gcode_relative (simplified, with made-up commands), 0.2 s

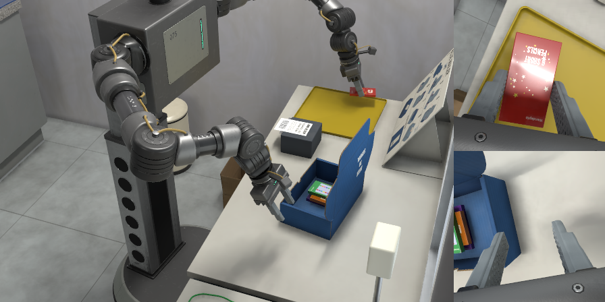R 562 -207 145, 34 24 -91, -1 -97 -26, 50. L 474 600 66, 35 13 -93, 36 -93 0, 49. Base. Camera 1109 -1316 1252, -44 67 -59, 85 52 -4

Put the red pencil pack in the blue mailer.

T2 G91 G1 X8.7 Y-54.8 Z5.7 A0.0 B0.0 C-2.5 S46.5
